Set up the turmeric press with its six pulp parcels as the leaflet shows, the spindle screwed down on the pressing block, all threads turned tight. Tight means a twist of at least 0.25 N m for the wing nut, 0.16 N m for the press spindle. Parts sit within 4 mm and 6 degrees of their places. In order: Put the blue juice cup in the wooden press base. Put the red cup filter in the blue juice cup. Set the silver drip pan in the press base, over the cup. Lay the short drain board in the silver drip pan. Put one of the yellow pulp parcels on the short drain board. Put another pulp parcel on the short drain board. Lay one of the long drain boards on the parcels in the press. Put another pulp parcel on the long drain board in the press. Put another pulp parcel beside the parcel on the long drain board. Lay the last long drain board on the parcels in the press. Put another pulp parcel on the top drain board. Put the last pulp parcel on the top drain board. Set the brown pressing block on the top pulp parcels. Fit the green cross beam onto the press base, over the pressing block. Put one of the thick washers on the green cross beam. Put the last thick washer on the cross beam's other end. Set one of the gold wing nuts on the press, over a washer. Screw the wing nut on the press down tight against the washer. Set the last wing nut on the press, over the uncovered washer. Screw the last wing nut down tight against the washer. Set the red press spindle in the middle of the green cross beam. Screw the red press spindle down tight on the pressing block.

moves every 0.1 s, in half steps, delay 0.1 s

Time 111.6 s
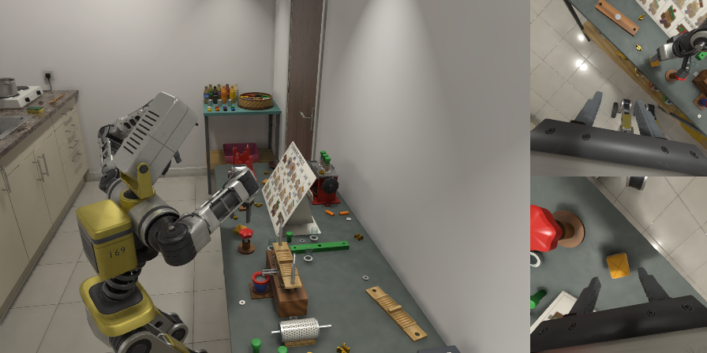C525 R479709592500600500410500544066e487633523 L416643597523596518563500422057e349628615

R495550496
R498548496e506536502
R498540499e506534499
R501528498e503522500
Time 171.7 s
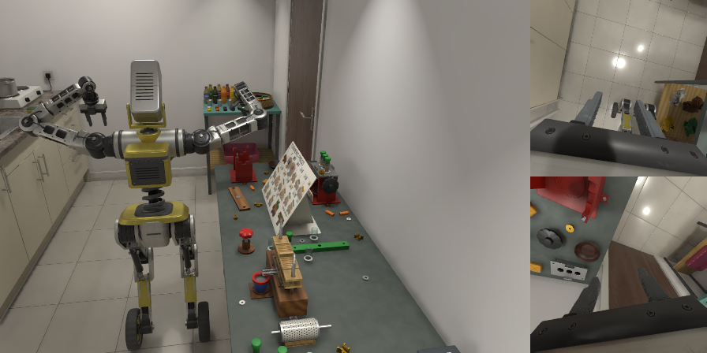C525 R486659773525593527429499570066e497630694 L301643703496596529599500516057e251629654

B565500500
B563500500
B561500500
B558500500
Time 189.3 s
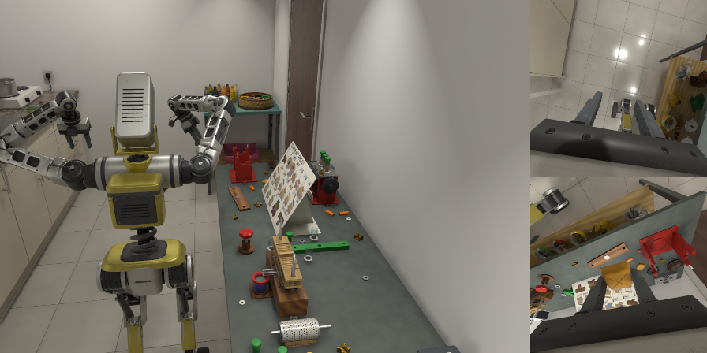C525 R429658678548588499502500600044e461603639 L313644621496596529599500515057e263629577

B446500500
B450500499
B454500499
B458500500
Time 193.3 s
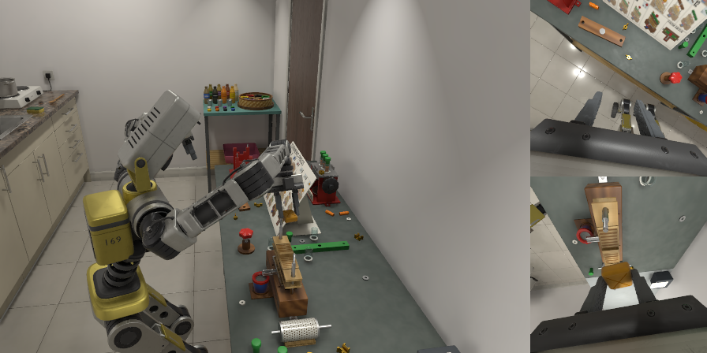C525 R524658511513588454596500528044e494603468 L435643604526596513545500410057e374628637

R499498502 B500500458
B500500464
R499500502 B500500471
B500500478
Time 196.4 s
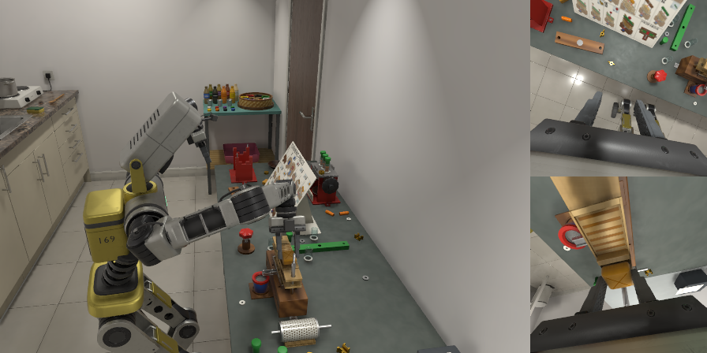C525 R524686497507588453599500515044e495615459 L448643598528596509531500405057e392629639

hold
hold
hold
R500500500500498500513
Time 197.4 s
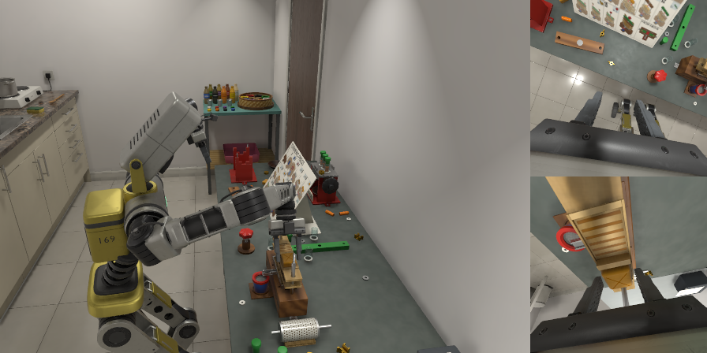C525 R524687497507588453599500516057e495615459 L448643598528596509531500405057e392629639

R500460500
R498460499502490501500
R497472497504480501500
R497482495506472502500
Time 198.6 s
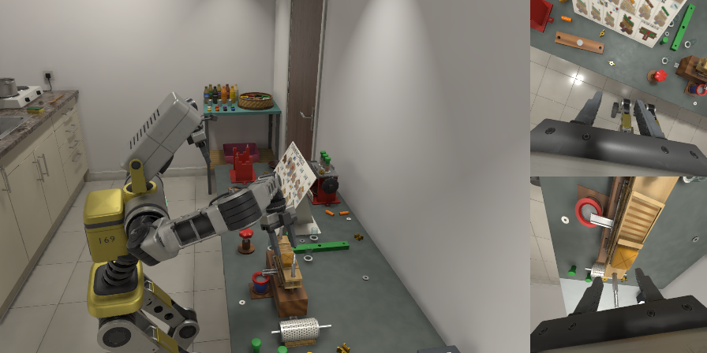C525 R521675495527592471573500568057e488610441 L448643598528596509531500405057e392629639

R493492496504464506500
R491492495504466506500
R491492495503466505500
R491490495503464505500
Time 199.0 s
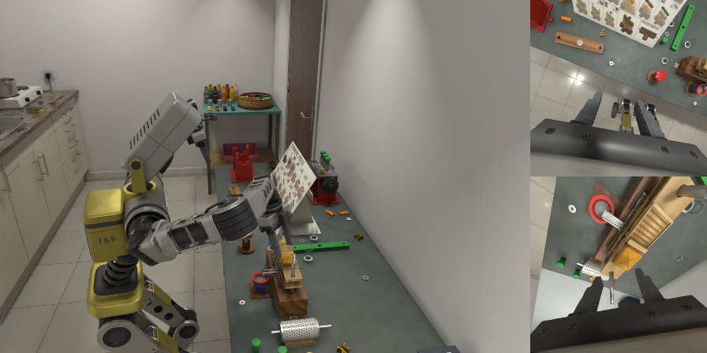C525 R519674494529594481555500584057e487611435 L448643598528596509531500405057e392629639

R491490495503464505500
R491492495503464505500
R491492495502464507500
R489492494500464506500
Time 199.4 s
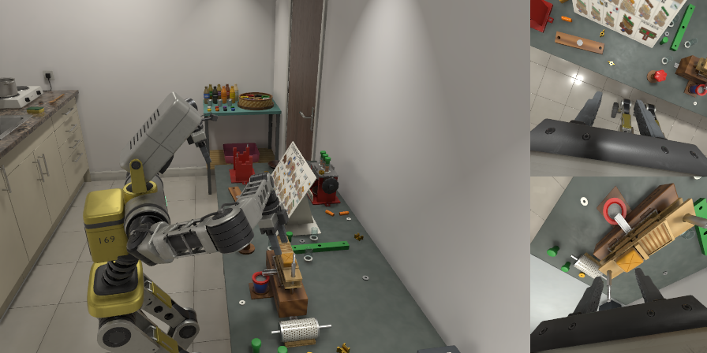C525 R517671493530595491529500596057e484613427 L448643598528596509531500405057e392629639

R489492496500464506500e487504475
R489490494500464506500
R489490494500464506500
R489492494500464506500
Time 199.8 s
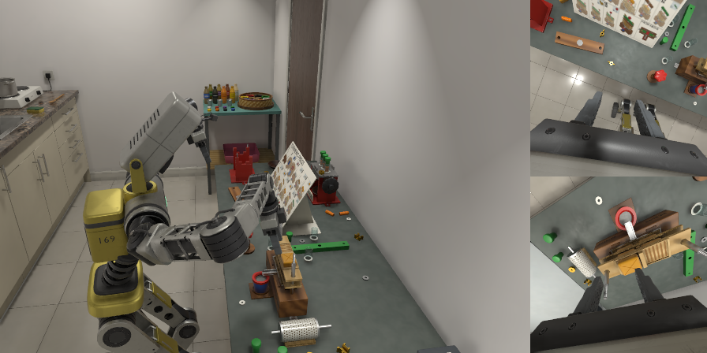C525 R515669491526596499502500600057e482615422 L448643598528596509531500405057e392629639

R489492494500464506500
R489492494498464506500
R490492492498464506500
R490490492498464506500
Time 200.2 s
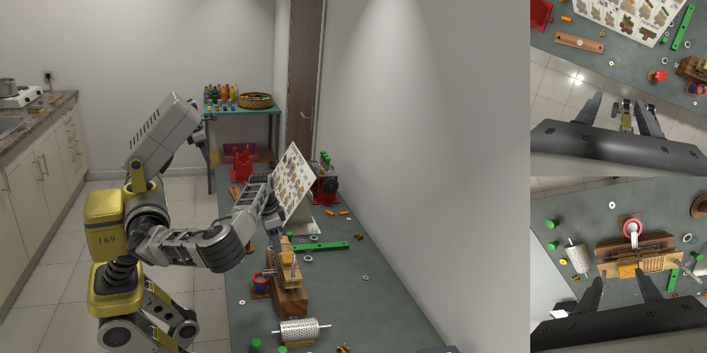C525 R512667490520598506470500595057e480619417 L448643598528596509531500405057e392629639

R488490492498464506500
R487492494498464506500
R490492492496464505500
R490490492496464505500e495498496
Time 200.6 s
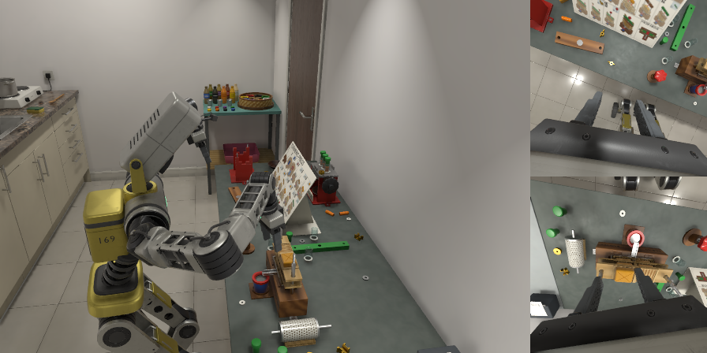C525 R510665488514599510445500583057e479620415 L448643598528596509531500405057e392629639

R490490492496464505500
R488490492495464503500
R490492492495466503500
R493496496497480503500
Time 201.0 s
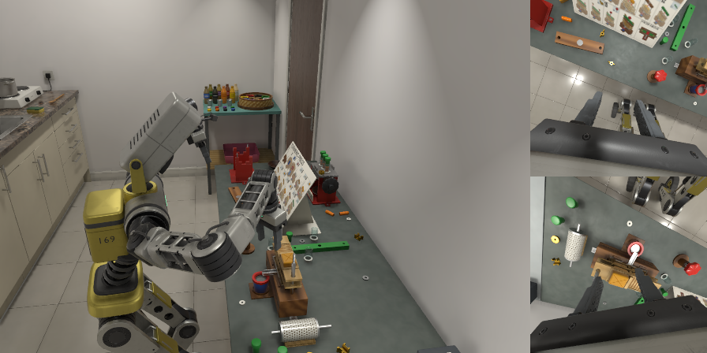C525 R507663487509599509424500565057e479620415 L448643598528596509531500405057e392629639

R499500497499494502500
hold
hold
R495496496497484501500
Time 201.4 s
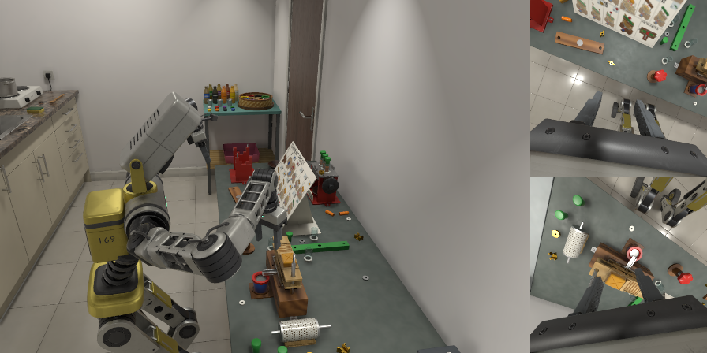C525 R507663486507599509420500560057e479621414 L448643598528596509531500405057e392629639

R490492492497470503500
R490490492495464503500
R490490491495464503500
R489490490495464503500
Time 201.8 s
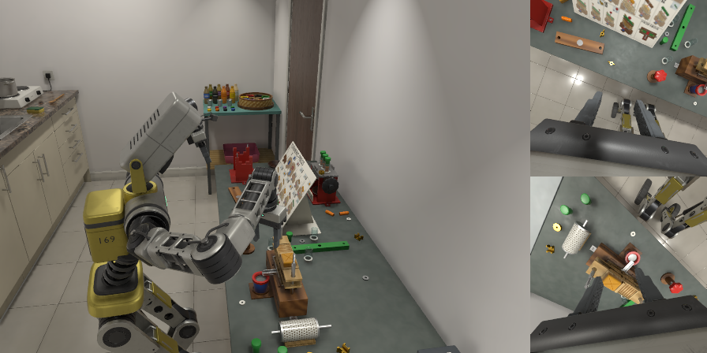C525 R505661485504600508410500544057e479621414 L448643598528596509531500405057e392629639

R489490490493464502500e497492501
R490492491493464502500
R490490492494464500500
R490490491494464500500
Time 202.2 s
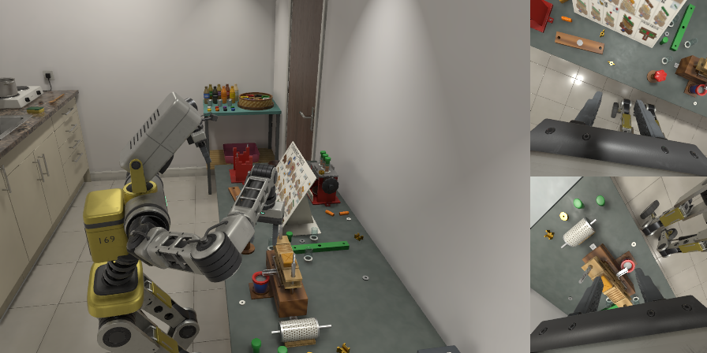C525 R503659483501600504402500518057e478620415 L448643598528596509531500405057e392629639

R490492491494464500500
R490492491494464500500
R490492491494464500500
R492490491494464500500
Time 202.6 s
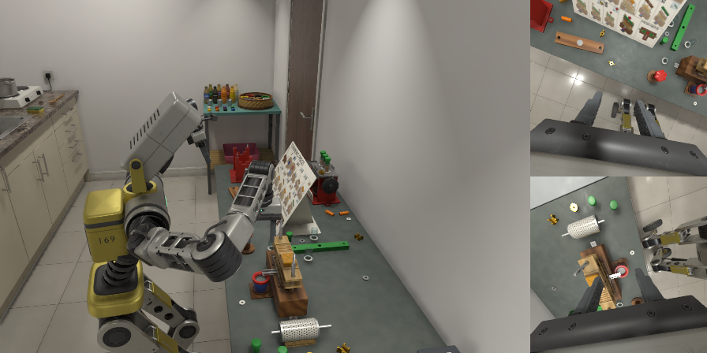C525 R501657480501600498401500486057e479620415 L448643598528596509531500405057e392629639

R493490489494464498500
R492490491494464498500
R490490491494464498500e495494496
R492492491494464498500e493494496
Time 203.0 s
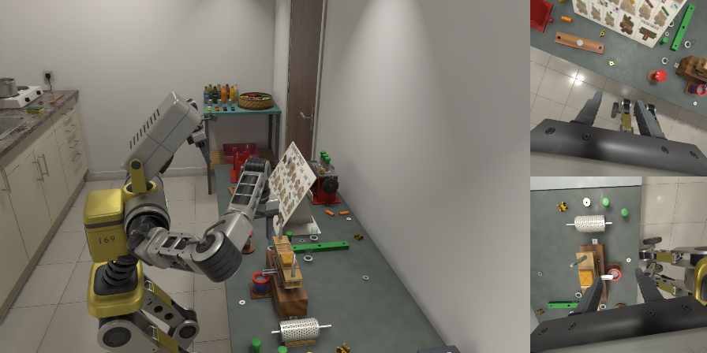C525 R499655478502600495407500462057e479620415 L448643598528596509531500405057e392629639

R493492489494464498500
R492490491495466496500
R492490491497466497500
R492490491497464497500
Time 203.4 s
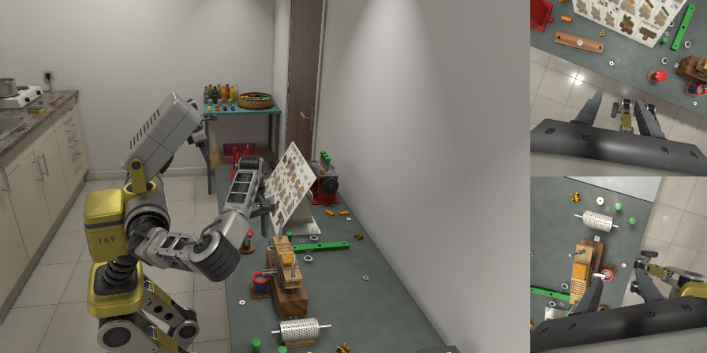C525 R497653476507599492423500436057e477620413 L448643598528596509531500405057e392629639

R492490491495464496500
R494490494496464494500
R494490494497464495500
R492490491497464495500
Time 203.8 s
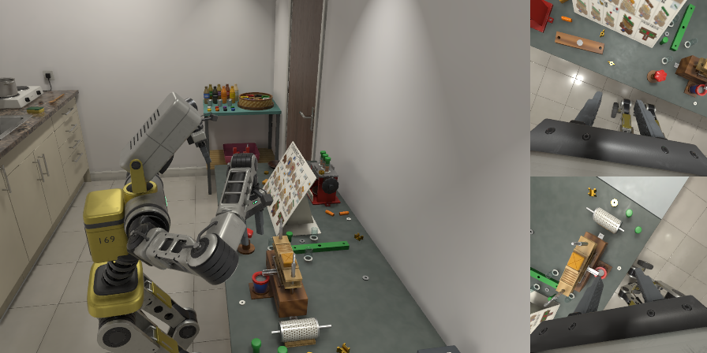C525 R496651475512599492442500419057e477620412 L448643598528596509531500405057e392629639

R492492491497464495500e489500490
R492490493497464495500
R492490493497464495500
R494492494497464495500
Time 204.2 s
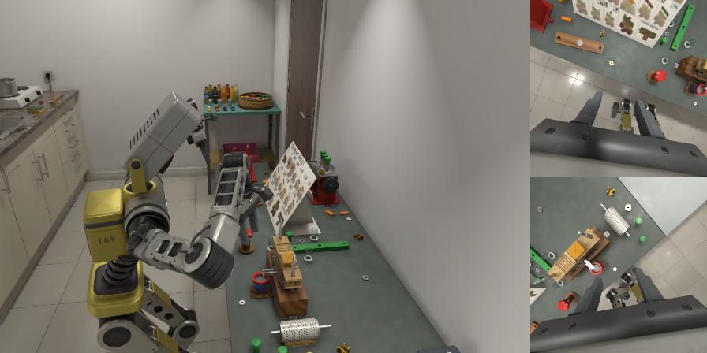C525 R494648473519598494470500405057e474622409 L448643598528596509531500405057e392629639

R494490494499464496500
R494490494500464494500
R494490494500464494500
R491490495500466494500
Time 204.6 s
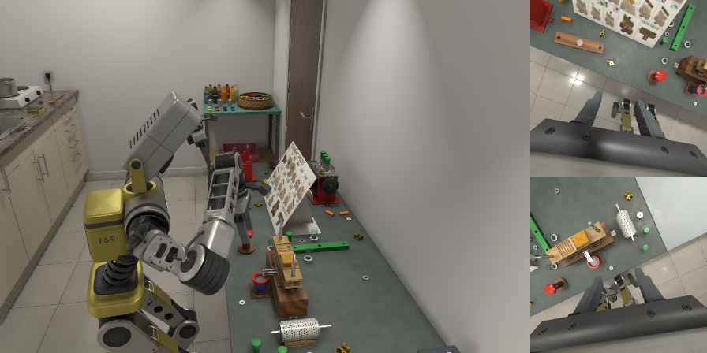C525 R492646471524597500498500400057e472624406 L448643598528596509531500405057e392629639

R491492495499466496500
R493492496499468496500
R495492496501472496500
R495494496501480496500
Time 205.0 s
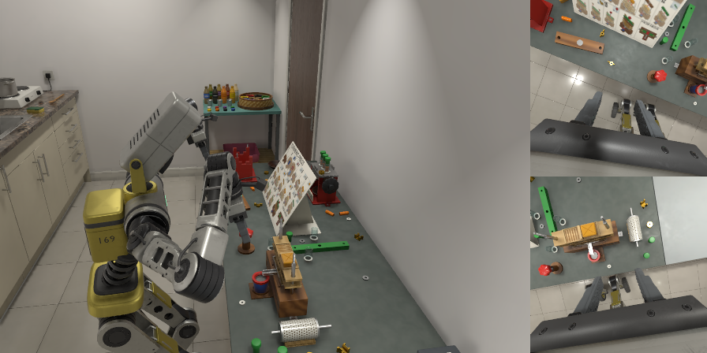C525 R491644470527596507523500403057e469627403 L448643598528596509531500405057e392629639

R496498499501488498500
hold
R500500500
R501500498500500500500
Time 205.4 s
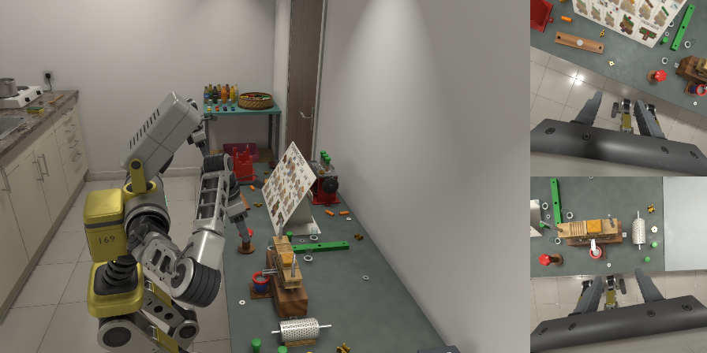C525 R490643470528596509531500405057e469627403 L448643598528596509531500405057e392629639

hold
hold
hold
B500500504
B500500510
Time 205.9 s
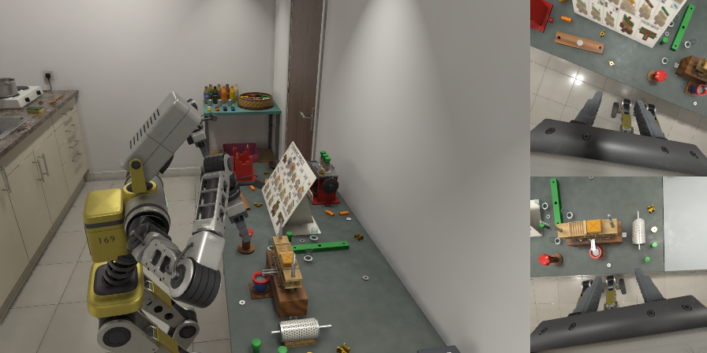C525 R490643470528596509531500405057e469628403 L448643598528596509531500405057e392629639

B500500518
B500500525
R501498503 B500500532
B500500539
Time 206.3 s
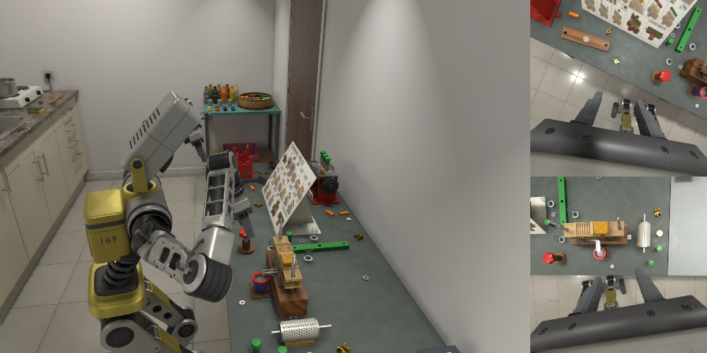C525 R493643477527596511538500408057e477627409 L441643602527596511539500408057e382629639

L499500502 B500500545
L497500501 B500500551
B500500556
R499500502 B500500561
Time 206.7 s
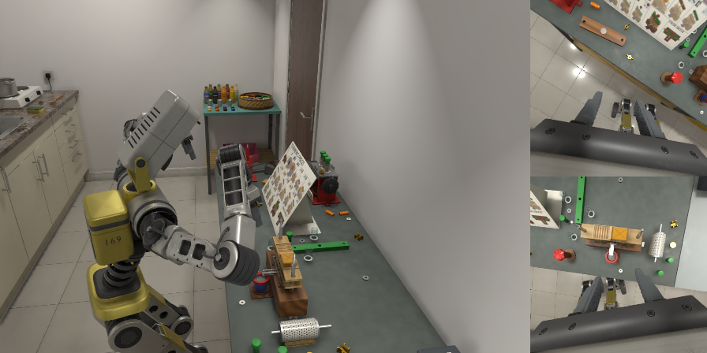C525 R497643490525596515550500413057e488627418 L428643607525596515551500414057e368629636

B500500566
B500500571
B500500574
B500500577
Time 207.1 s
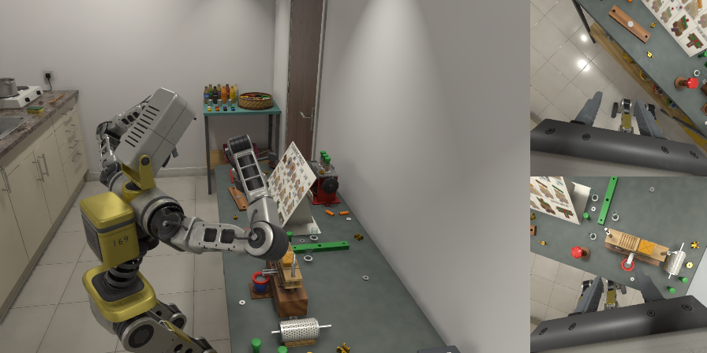C525 R499643511522596520567500426057e505627438 L407643611522596520567500426057e343629627

B500500579
B500500580
R500500500 B500500581
Re497496495 B500500582
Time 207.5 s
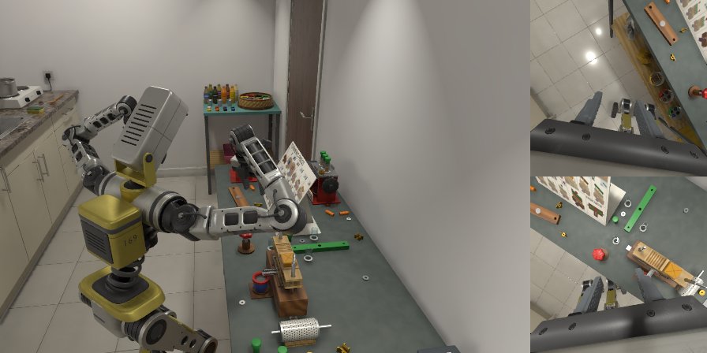C525 R494643539515596525585500447057e522627474 L379643609516596525585500448057e310629605

B500500582
B500500580
B500500578
B500500576
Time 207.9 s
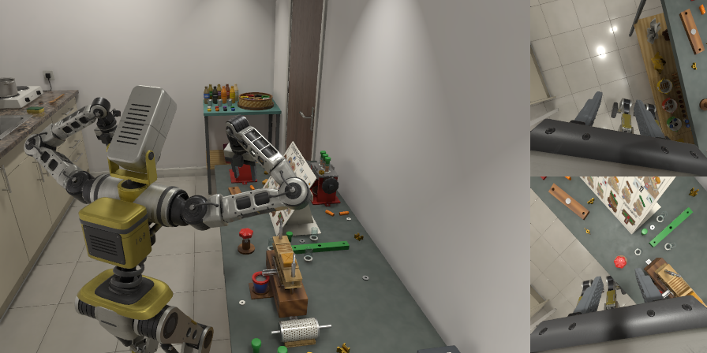C525 R486643559510596528594500467057e526627498 L358643603510596528595500468057e294629587

B500500574
B500500570
B500500566
B500500561
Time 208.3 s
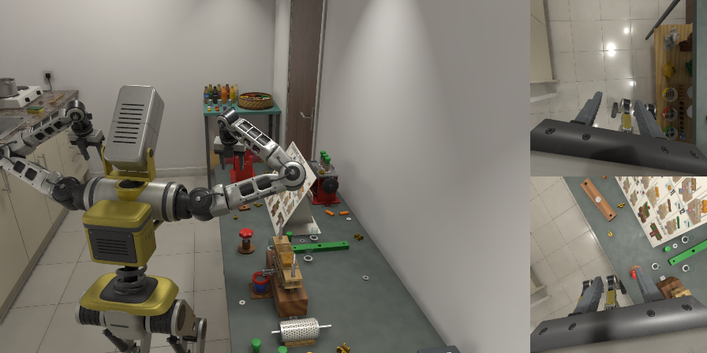C525 R473643578503596529599500489057e526627527 L338643592503596529599500490057e279629561

B500500556
B500500551
B500500545
B500500538
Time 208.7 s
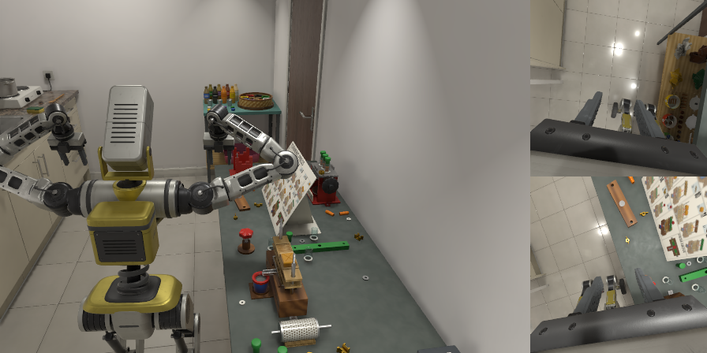C525 R460643590498596529600500506057e521627549 L326643580498596529600500507057e272629539

R502500500 B500500531
B500500524
B500500517
R502500498 L502500502 B500500510
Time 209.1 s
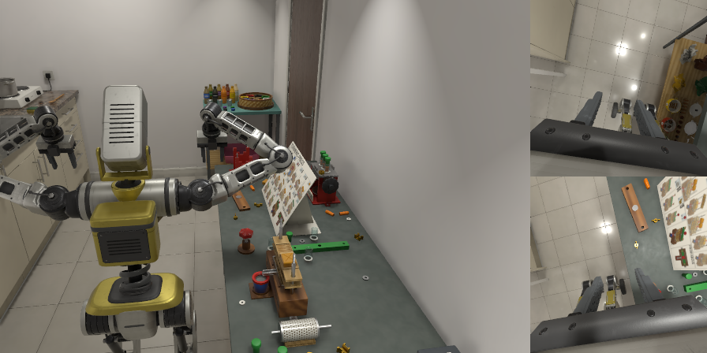C525 R453643595495596529599500516057e516627563 L319643573496596529599500516057e270629525

B501500504
B508500500
B519500499
B531500500
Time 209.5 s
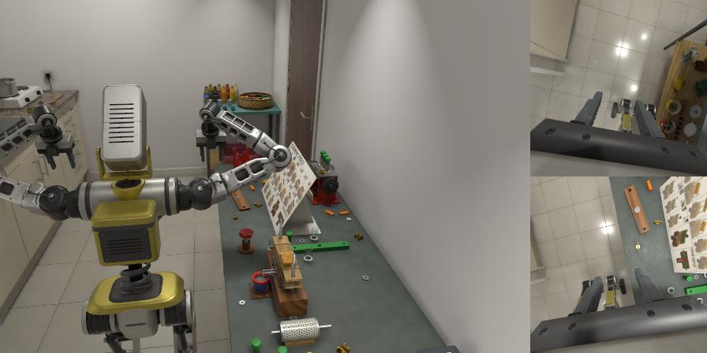C525 R452643597495595529599500516057e515627565 L319643575495596529599500517057e270629525

B541500501
B549500500
B556500500
B561500500
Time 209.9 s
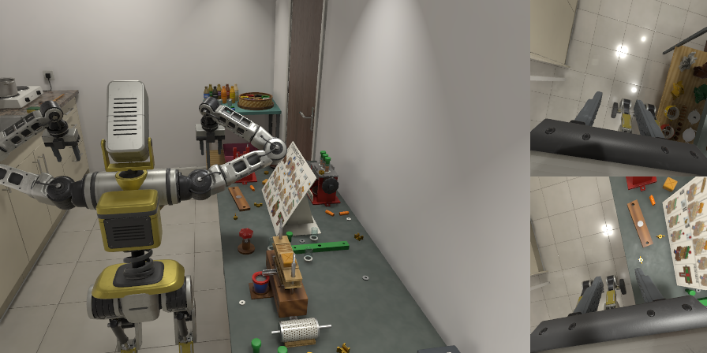C525 R448643619495596529599500516057e511627588 L315643597495596529599500517057e266629549

B564500501
B564500500
B562500500
B558500500
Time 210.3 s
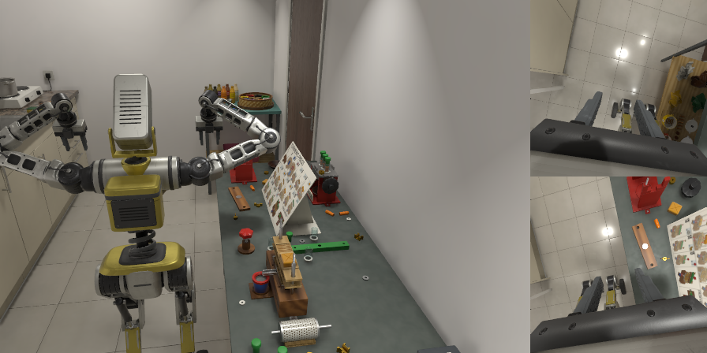C525 R443643648495596529599500516057e507627616 L310643626495596529599500517057e261629577

B552500500
B543500500
B534500501
B524500501
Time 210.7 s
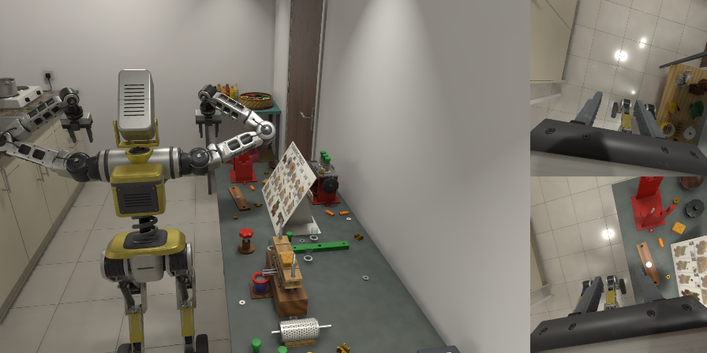C525 R440643668495596529599500516057e503627636 L307643645495596529599500517057e258629596

B512500500
B503500498
B499500494
B499500487
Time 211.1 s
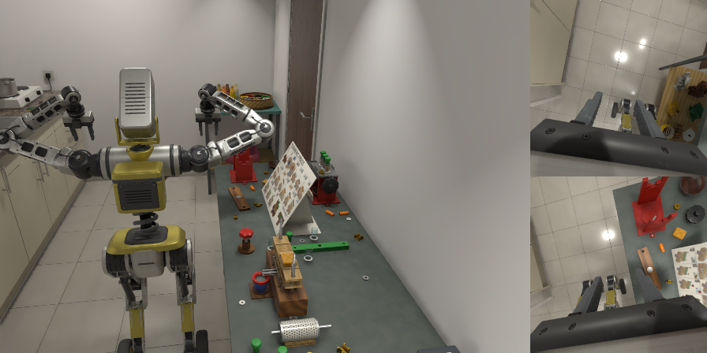C525 R440643670495596529599500516057e503627638 L307643649495596529599500516057e257629600

B500500480
B501500474
B501500468
B501500461
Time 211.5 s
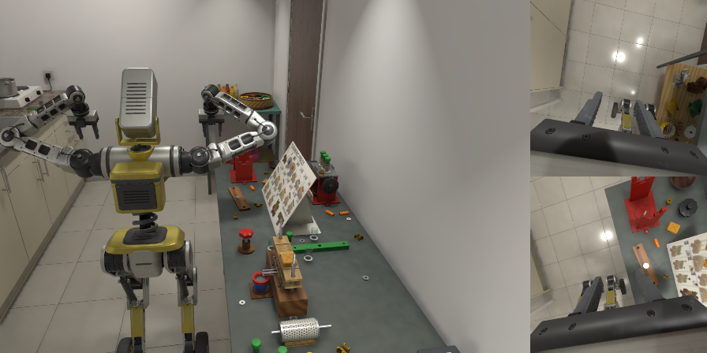C525 R447643666498596529600500508057e507627629 L312643655498596529600500508057e259629610

B500500455
L502500502 B500500450
R500500498 B500500445
B500500440
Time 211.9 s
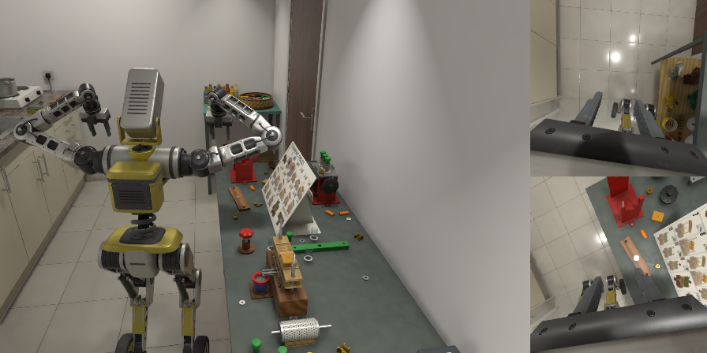C525 R458643655502596529600500493057e512627610 L324643665502596529600500493057e264629630

B500500436
B500500432
R502500500 B500500428
B500500425
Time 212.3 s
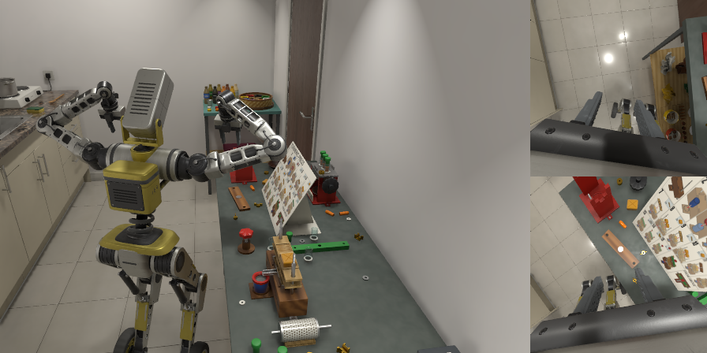C525 R471643639508596528596500472057e514627582 L342643677508596528596500472057e276629654

B500500423
B500500421
B500500419
B500500418
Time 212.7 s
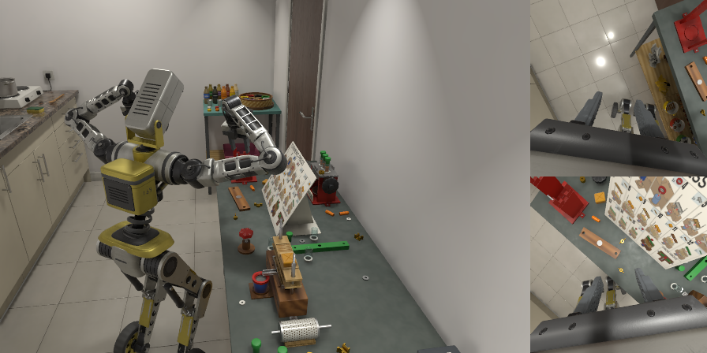C525 R481643616515596526586500449057e509627551 L365643685515596525586500450057e296629679

B500500417
B500500417
B500500418
B500500420
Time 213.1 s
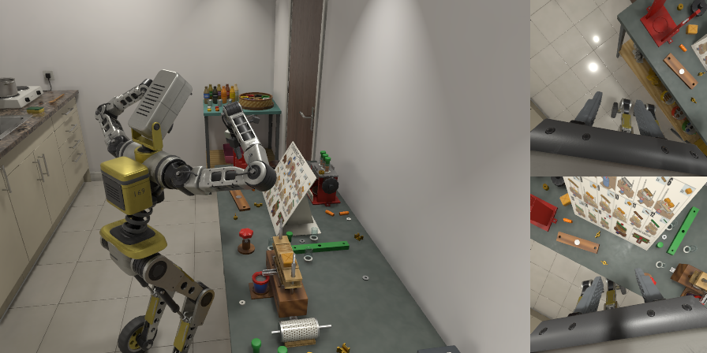C525 R486643594520596522573500431057e500627528 L388643687520596521573500432057e315629694

B500500422
B500500424
B500500426
B500500430
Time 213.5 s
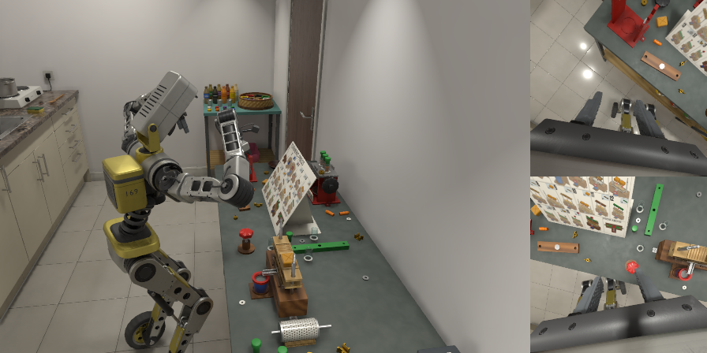C525 R485643569525596516554500416057e483627502 L412643683524596516554500416057e344629708

B500500434
B500500438
B500500442
B500500447
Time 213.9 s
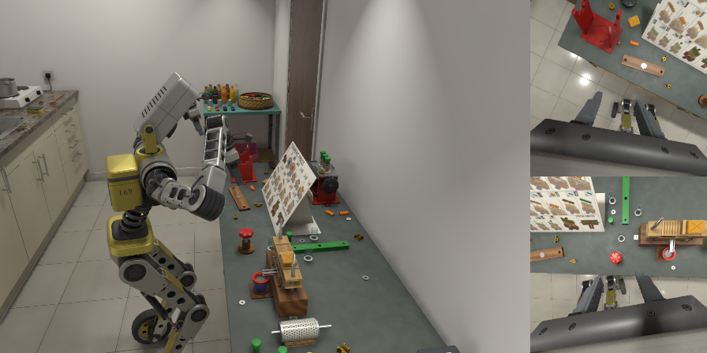C525 R478643548528596510534500406057e458627480 L433643675527596510534500406057e376629715

B500500453
R499500502 B500500459
B500500464
B500500470
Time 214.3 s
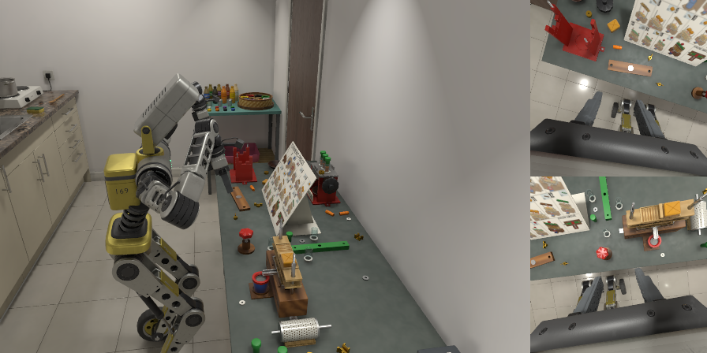C525 R473643536529596506521500402057e444627471 L444643668529596506522500402057e393629715

L498500500 B500500477
B500500484
R502500502 L498500502 B500500490
L500500502
